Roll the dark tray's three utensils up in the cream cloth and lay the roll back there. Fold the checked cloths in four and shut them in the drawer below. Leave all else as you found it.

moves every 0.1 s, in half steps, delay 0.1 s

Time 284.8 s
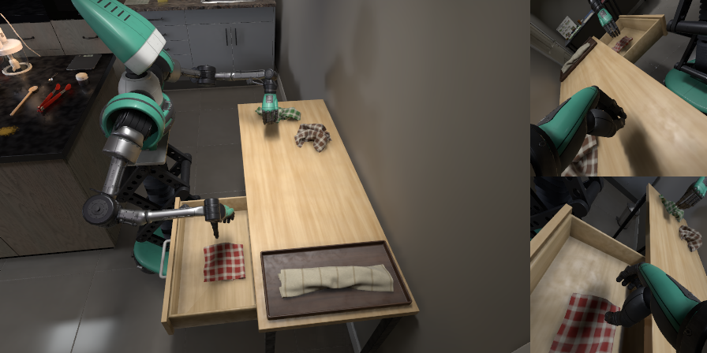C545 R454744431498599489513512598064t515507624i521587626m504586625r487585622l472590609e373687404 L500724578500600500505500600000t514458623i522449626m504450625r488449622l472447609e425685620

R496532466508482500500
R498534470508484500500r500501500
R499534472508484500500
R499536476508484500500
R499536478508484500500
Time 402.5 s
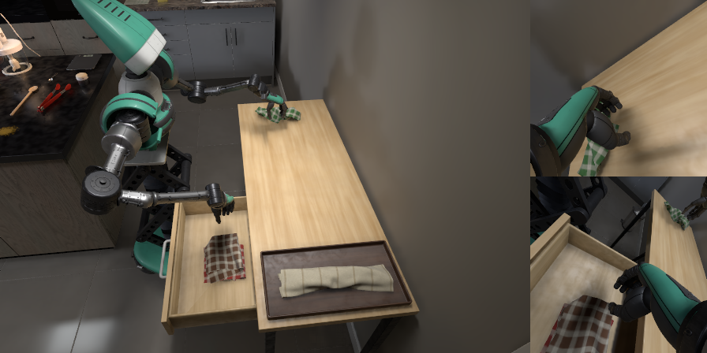C545 R454740441500599486507514599028t515525624i521569626m504568625r487569622l473571609e386654394 L513725592503600500404503473048t514485624i521422626m504422625r487422621l472419609e412705613

L503504520500462502500
L501504520500462504500e515494485
L503504518500464504500
L503504518502464502500
L503506514502470502500
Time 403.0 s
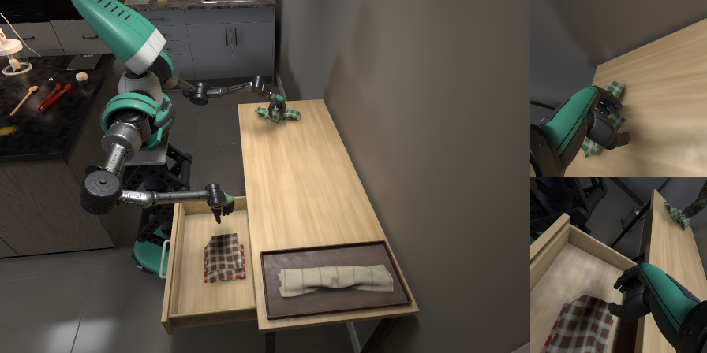C545 R454740441500599486507514599028t515525624i521569626m504568625r487569622l473571609e386654394 L513726598501600500420501440048t514485624i521422626m504422625r487422621l472419609e416704609

L503504510500480502500
R500498500 L502500506500490500500
hold
hold
hold
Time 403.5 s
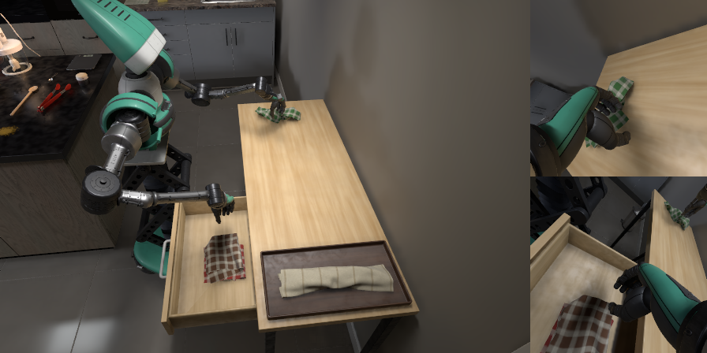C545 R454740441500599486507514599028t515525624i521569626m504568625r487569622l473571609e386654394 L514727600500600500431500427048t514485624i521422626m504422625r487422621l472419609e418704606

L502500502500508502500t501494501i500506500m500505500r500505500l500506500
L506500506498516504500t501489501l500510500
L510500509498524508500t500490500i500506500m500505500r500505500l500505500
L513500511499530510500t500495500i500505500m500505500r500505500l500505500
L513502511499532510500i500502500m500502500r500505500
